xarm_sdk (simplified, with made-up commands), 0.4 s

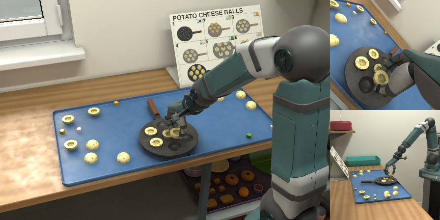R 462 -201 77, 0 -1 -100, 88 -47 1, 34, tips 15 22 124, 24 72 125, 6 72 125. Base. Camera -2 562 775, 46 -68 -57, -83 -56 1
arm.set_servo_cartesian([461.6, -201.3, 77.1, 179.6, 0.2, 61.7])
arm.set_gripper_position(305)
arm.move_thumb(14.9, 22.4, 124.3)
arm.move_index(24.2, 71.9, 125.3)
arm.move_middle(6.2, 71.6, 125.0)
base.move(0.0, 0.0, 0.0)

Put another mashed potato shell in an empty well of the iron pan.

arm.set_servo_cartesian([454.8, -181.8, 46.5, 180.3, -0.1, 62.9])
arm.set_gripper_position(176)
arm.move_thumb(13.9, 28.3, 123.3)
arm.move_index(23.0, 68.9, 124.5)
arm.move_middle(7.2, 69.6, 125.0)
